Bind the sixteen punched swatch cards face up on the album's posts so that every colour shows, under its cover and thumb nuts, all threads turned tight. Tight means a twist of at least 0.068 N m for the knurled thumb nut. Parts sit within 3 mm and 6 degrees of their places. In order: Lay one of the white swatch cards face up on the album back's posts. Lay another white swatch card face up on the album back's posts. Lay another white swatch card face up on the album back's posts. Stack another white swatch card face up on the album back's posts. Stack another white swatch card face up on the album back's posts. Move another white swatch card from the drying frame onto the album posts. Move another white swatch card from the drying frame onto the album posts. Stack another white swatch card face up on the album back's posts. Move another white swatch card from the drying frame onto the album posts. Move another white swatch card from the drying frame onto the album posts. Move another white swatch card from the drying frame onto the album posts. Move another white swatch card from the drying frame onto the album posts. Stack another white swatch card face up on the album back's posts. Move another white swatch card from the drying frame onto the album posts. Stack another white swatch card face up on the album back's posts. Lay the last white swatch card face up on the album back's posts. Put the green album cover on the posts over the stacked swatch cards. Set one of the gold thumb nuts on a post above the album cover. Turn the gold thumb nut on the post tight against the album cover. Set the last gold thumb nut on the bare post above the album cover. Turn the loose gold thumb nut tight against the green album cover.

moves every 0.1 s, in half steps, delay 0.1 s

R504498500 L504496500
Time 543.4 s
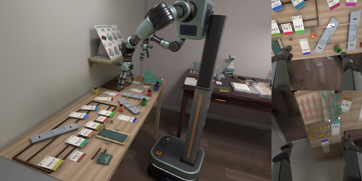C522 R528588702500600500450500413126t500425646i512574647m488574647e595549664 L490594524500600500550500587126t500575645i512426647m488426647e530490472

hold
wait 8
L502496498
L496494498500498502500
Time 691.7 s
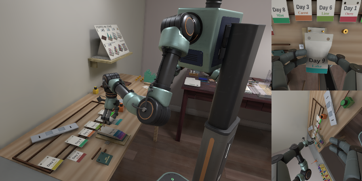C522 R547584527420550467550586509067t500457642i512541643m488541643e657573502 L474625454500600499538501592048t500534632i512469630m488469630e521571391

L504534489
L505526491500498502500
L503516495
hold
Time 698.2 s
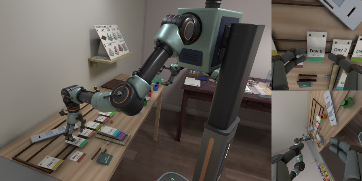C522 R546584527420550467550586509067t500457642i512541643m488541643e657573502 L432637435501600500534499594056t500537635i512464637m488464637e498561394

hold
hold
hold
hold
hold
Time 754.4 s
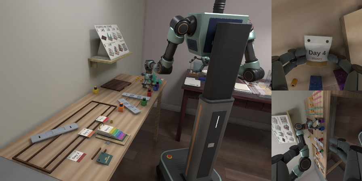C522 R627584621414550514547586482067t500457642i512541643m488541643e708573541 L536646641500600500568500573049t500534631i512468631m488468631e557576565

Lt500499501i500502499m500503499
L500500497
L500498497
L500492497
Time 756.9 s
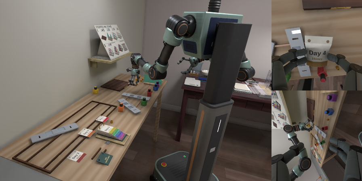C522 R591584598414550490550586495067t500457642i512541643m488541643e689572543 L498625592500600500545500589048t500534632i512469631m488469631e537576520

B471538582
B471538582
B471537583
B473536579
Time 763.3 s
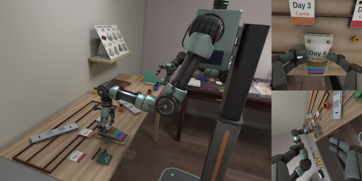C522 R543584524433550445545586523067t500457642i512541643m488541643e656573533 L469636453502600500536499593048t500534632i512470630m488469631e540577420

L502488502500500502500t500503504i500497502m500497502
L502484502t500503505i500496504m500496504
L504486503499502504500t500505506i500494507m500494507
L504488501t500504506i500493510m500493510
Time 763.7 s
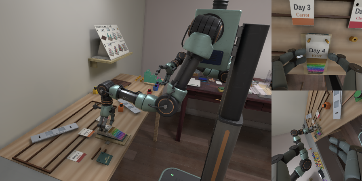C522 R543584525433550445545586523067t500457642i512541643m488541643e656573533 L469634454501600500536499593057t500538638i512465635m488465635e541577420

L504490501i500494508m500494508
Lm500497505
Li500499502
hold
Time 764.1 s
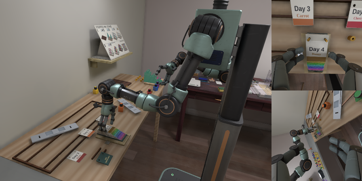C522 R543584525433550445545586523067t500457642i512541643m488541643e656573533 L469633454500600500536500593066t500541642i512458643m488458643e541577420

hold
Lt500501500
L500494500t500499497i500504494m500504494
L492474499t500496495i500503497m500503497
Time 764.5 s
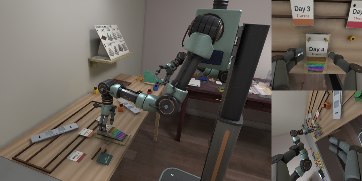C522 R543584525433550445545586523067t500457642i512541643m488541643e656573533 L469632454500600500536500593064t500541641i512460642m488460642e541577420

L480454499500498500500t500492498i500505500m500505500
L452452499t500500499i500502497m500502497
L425466500500498500500t500498498i500501499m500501499
L408488497t500493500i500507498m500507498
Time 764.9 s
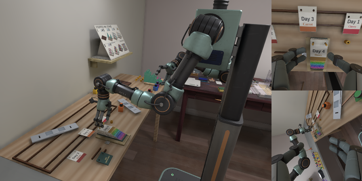C522 R543584525433550445545586523067t500457642i512541643m488541643e656573533 L460624454500600500535500594056t500537638i512464638m488464638e532573422

L406508497500498502500t500502500i500499498m500499498
L428534498t500501500i500500499m500500499
L452550499500498502500t500495497i500504498m500504498
L476552499t500501499i500499500m500499500
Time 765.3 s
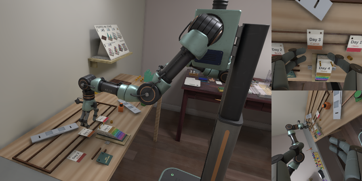C522 R543584525433550445545586523067t500457642i512541643m488541643e656572533 L444631453500600500534500594051t500534637i512466637m488466637e519565428

L492542499t500503498i500498499m500497499
L500524500i500496500m500496500
Lt500503499
L502498500
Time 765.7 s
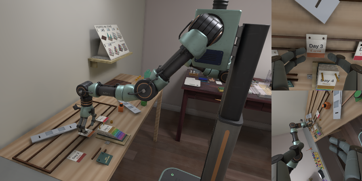C522 R543584525433550445545586523067t500457642i512541643m488541643e656572533 L442637453500600500534500594055t500537635i512464637m488464637e517564430

hold
hold
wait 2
L503512496
L503526494
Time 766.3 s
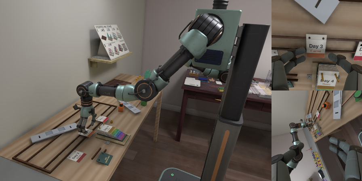C522 R543584525433550445545586523067t500457642i512541643m488541643e656572533 L442637453500600500534500594057t500538635i512464637m488464637e517564429

L503530494
L502522498
L502516500
L502510500500498500500
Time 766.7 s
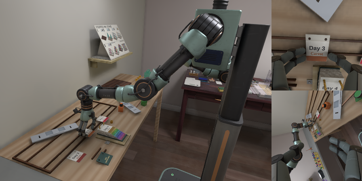C522 R543584525433550445545586523067t500457642i512541643m488541643e656572533 L442643453500600500534500594056t500537635i512464637m488464637e516563430

hold
L502506498
Lt500501502
Lt500499499i500504494m500504494
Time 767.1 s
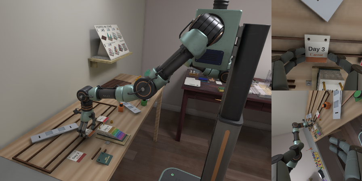C522 R543584525433550445545586523067t500457642i512541643m488541643e656572533 L442643453500600500533500594056t500537634i512464637m488464637e516563431

L503506496498500500500t500495496i500505494
Li500504495m500504495
Lt500497497i500502498m500502498
L502500498t500499501i500501500m500501500
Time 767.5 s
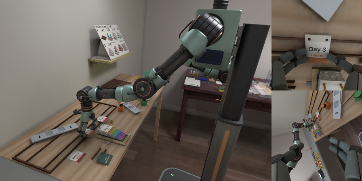C522 R543584525433550445545586523067t500457642i512541643m488541643e656573533 L442644453500600500533500594049t500534631i512467631m488468631e516563431

Lt500500503
hold
Lt500499501i500503499m500503499
L502500500
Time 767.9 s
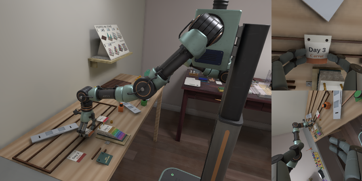C522 R543584525433550445545586523067t500457642i512541643m488541643e656572533 L442643453500600500533500594050t500534633i512467631m488468631e516563431

L502498500
L502492500
L502480498t500498498
L502466498
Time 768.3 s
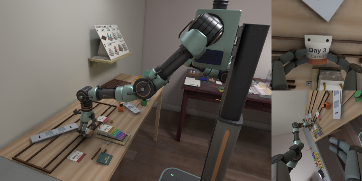C522 R543584525433550445545586523067t500457642i512541643m488541643e656573533 L442643453500600500533500594048t500535633i512469631m488469631e516563430

L502450498
L502436498
L502430500
L502436500
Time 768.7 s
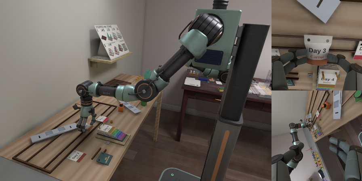C522 R543584525433550445545586523067t500457642i512541643m488541643e656572533 L442632452500600500533500594048t500534631i512469631m488469631e518565428

L502462500
L502484500
hold
hold
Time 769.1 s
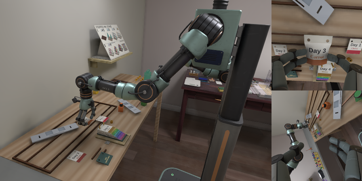C522 R543584525433550445545586523067t500457642i512541643m488541643e656572533 L442625453500600500533500594048t500534631i512469631m488469631e518565427

L533496499500502500500
L565494497
L593492497500502500500
L605492497502502498500
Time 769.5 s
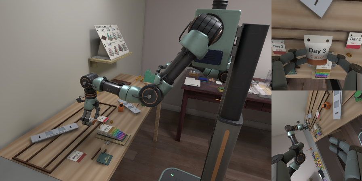C522 R543584525433550445545586523067t500457642i512541643m488541643e656572533 L453625452500600500534500594048t500534631i512469631m488469631e527571422

L604502496502502498500
L595516497
L565530499500502498500
L534534501
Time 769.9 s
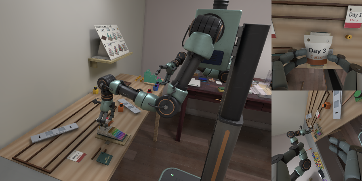C522 R543584524433550445545586523067t500457642i512541643m488541643e656573533 L472627452500600501536499593048t500534631i512469631m488469631e543577417

L512524500
hold
hold
hold
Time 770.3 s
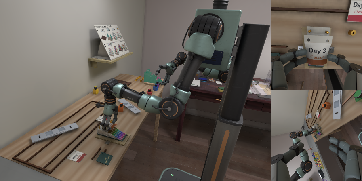C522 R543584525433550445545586523067t500457642i512541643m488541643e656573533 L473631452501600501536499593048t500534631i512469631m488469631e544577417

Lt500499500i500503499m500503499
hold
hold
L492500503498500498500
L483500508499500496500
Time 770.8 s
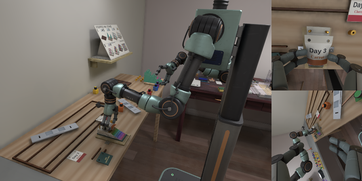C522 R543584525433550445545586523067t500457642i512541643m488541643e656573533 L473631452501600500536499593047t500534631i512470630m488470630e543577417

L480498509499500494500
L487500506
L493502503
L498506500500500500500
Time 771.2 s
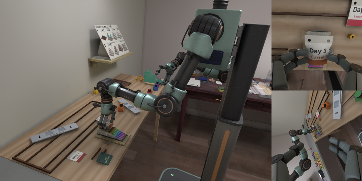C522 R543584525433550445545586523067t500457642i512541643m488541643e656573533 L470631453505600499536499593047t500534632i512470630m488470630e539576420

L500506500
L500502500498500498500
L502500500
L504498501498500498500
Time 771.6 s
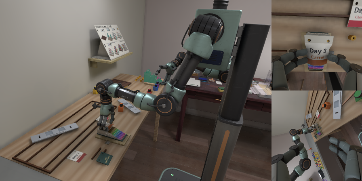C522 R543584524433550445545586523067t500457642i512541643m488541643e656573533 L469632454506600499536499593047t500534631i512470630m488470630e538576421

hold
L502498498
L501498496
hold
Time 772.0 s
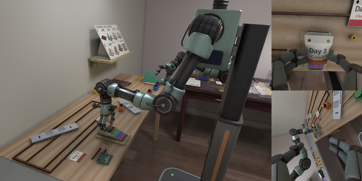C522 R543584525433550445545586523067t500457642i512541643m488541643e656573533 L470632454506600498536499593047t500534631i512470630m488471630e538576421

L500500498500500498500
L502502500
hold
L502500500
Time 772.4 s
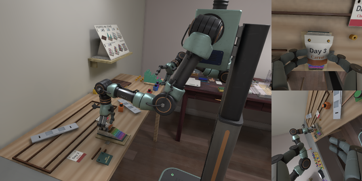C522 R543584525433550445545586523067t500457642i512541643m488541643e656573533 L469633453507600498536499593047t500534631i512471630m488471630e538576422

hold
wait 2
L502504500503502505500
L502508498505502509500
L503510496505502509500
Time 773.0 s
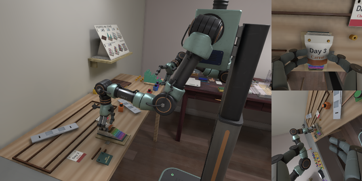C522 R543584525433550445545586523067t500457642i512541643m488541643e656573533 L469634454506600500537498593047t500534631i512471630m488471630e539576420

L501508496i500501500m500501500
L500502498t500499500
L502496500t500501501i500499500m500499500
L502490502498500502500t500502503i500498500m500498500
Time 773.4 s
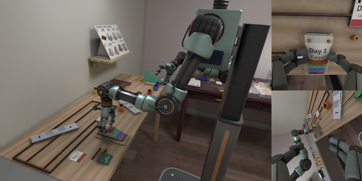C522 R543584525433550445545586523067t500457642i512541643m488541643e656573533 L469635453503600501537498593047t500535632i512470630m488470630e540576419

L504486503497500504500t500503505i500496503m500496503
L506486503t500504506i500495505m500495505
L504486501500500502500t500506508i500491512m500491512
L502492500500500502500
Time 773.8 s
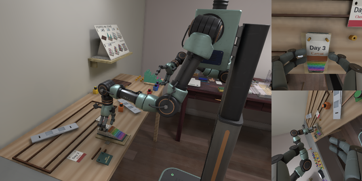C522 R543584525433550445545586523067t500457642i512541643m488541643e656573533 L470633454501600500537500593057t500539638i512465634m488465634e541577420

L502496500
L502498500i500499502m500499502
hold
Lt500499499
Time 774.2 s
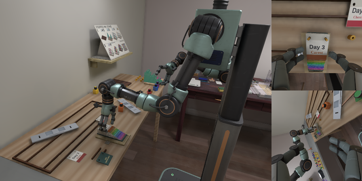C522 R543584525433550445545586523067t500457642i512541643m488541643e656573533 L470632454500600500537500593067t500543643i512459643m488459643e541577420

hold
L500494498t500497497i500504494m500504494
L495472489t500495494i500503497m500503497
L487452478500498500500t500492498i500505500m500505500
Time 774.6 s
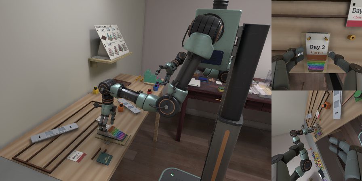C522 R543584525433550445545586523067t500457642i512541643m488541643e656573533 L470632454500600500537500593062t500541641i512462640m488462640e541577419

L471454451t500500499i500501497m500501497
L454468427500498500500t500498498i500501499m500501499
L446484412500498500500t500492499i500507498m500507498
L444492409t500502499i500500498m500500498
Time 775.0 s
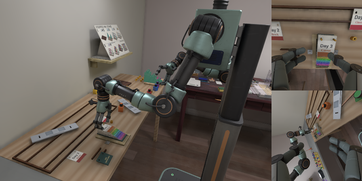C522 R543584525433550445545586523067t500457642i512541643m488541643e656573533 L462624442500600500536500593055t500536638i512464638m488464638e533572408

L442498407500498500500t500501500i500500499m500500499
L444500411t500495498i500504498m500504498
L446506410500498500500t500501500i500499500m500499500
L449518416500498502500t500503499i500497500m500497500
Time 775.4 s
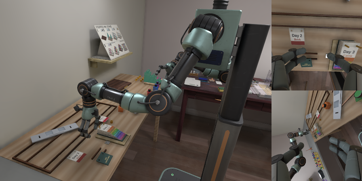C522 R543584524433550445545586523067t500457642i512541643m488541643e656573533 L450624423501600500535500594047t500532636i512467637m488467637e525564399

L459542434500496502500i500496500m500496500
L474560456t500503499
L491560480
L499546494
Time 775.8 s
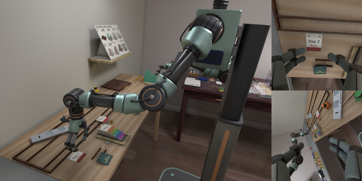C522 R543584524433550445545586523067t500457642i512541643m488541643e656573533 L442634411501600501533499594056t500537636i512464637m488464637e520561401

L502524502
hold
L502498500
hold
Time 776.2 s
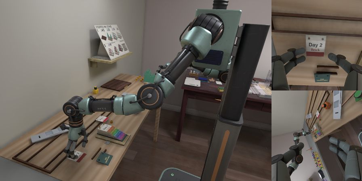C522 R543584524433550445545586523067t500457642i512541643m488541643e656572533 L442638411500600500533500594056t500537636i512464637m488464637e519561402

hold
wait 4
L504496501
hold
hold
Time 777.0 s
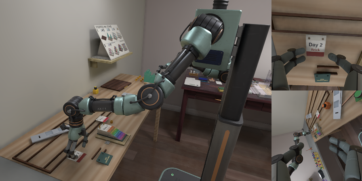C522 R543584524433550445545586523067t500457642i512541643m488541643e656573533 L442638411500600500533500594056t500537636i512464637m488464637e519562402

hold
L498512498
L497528495
L499532496500502500500
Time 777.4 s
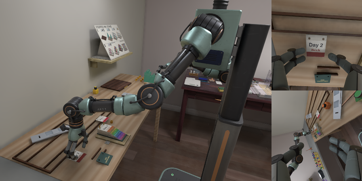C522 R543584524433550445545586523067t500457642i512541643m488541643e656573533 L442641410500600500533500594056t500537636i512464637m488464637e518561404

L502524500
L504516501500500500500
L504510501
hold
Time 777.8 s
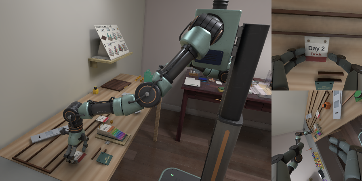C522 R543584525433550445545586523067t500457642i512541643m488541643e656572533 L442645410500600500534500594056t500537635i512464636m488464636e517561406

hold
L502506498t500495495i500505494m500505494
Lt500495494
Li500505495m500505495
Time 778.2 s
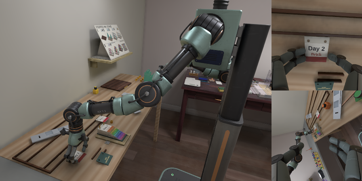C522 R543584525433550445545586523067t500457642i512541643m488541643e656573533 L442646410501600500534500594049t500534631i512468632m488468632e516561406

Lt500498499i500499500m500499500
Lt500501504i500501501m500500501
hold
Lt500499501i500502498m500502498
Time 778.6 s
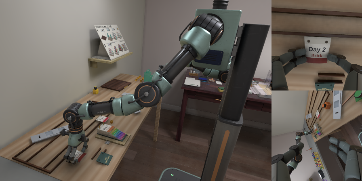C522 R543584524433550445545586523067t500457642i512541643m488541643e656572533 L442646410500600500534500594050t500535633i512467632m488467632e517561406

hold
L502498500i500502498
L502494500t500498499i500502500m500502500
L502484500i500502500m500502500
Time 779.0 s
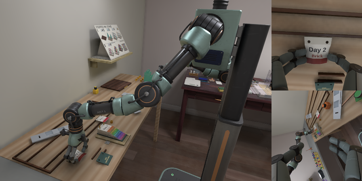C522 R543584524433550445545586523067t500457642i512541643m488541643e656573533 L442645410500600500534500594049t500534632i512468630m488468630e517561406

L502474500
L504456501
L504436501
L502422500
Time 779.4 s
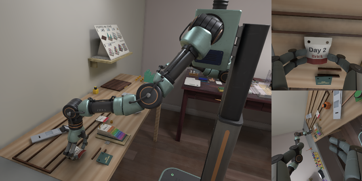C522 R543584524433550445545586523067t500457642i512541643m488541643e656572533 L442637410500600500533500594048t500534632i512469631m488469631e519561402

L502420498
L502440500
L502468500
hold
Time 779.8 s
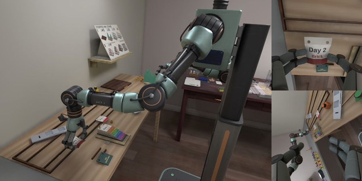C522 R543584524433550445545586523067t500457642i512541643m488541643e656573533 L442625410500600500533500594048t500534632i512469631m488469631e520560397

hold
hold
L519496525
L537494550500502500500
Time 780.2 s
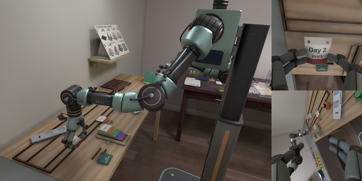C522 R543584524433550445545586523067t500457642i512541643m488541643e656573533 L443625412500600500533500594048t500534632i512469631m488469631e521560397

L554494572500502498500
L561494581500502498500
L566494588502502498500
L566494588
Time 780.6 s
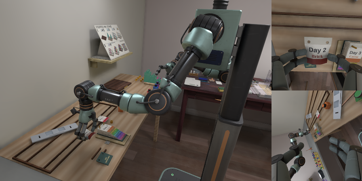C522 R543584524433550445545586523067t500457642i512541643m488541643e656573533 L454624428501600500535499594048t500534632i512469631m488469631e528567400

L568494590500502498500
L564496588500502498500
L559506579
L555516570502502498500
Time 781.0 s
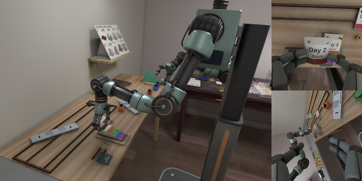C522 R543584525433550445545586523067t500457642i512541643m488541643e656573533 L467624446502600501536499593048t500534632i512469631m488469631e538574411

L538528548
L519532525
L509524507
hold
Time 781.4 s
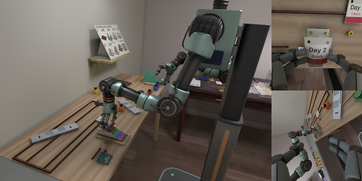C522 R543584525433550445545586523067t500457642i512541643m488541643e656573533 L473630453503600501537498593048t500534632i512469631m488469631e543577417

hold
hold
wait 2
L500498500
hold
